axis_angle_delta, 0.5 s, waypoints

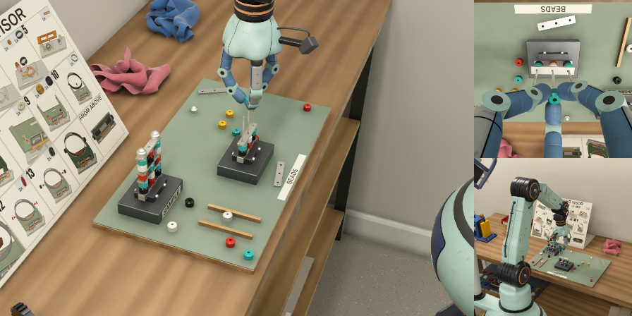R 415 5 153, -1 0 -100, 50 86 -1, 9, tips 0 -11 146, 11 7 146, -12 7 146. Base. Camera 112 955 815, 25 -74 -62, -94 -35 4

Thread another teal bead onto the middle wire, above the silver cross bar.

position: -0.2 -0.3 -0.7; gripper: 0.0; thumb: 0.0 0.7 -0.4; index: -1.1 -0.5 -0.5; middle: 1.0 -0.6 -0.6
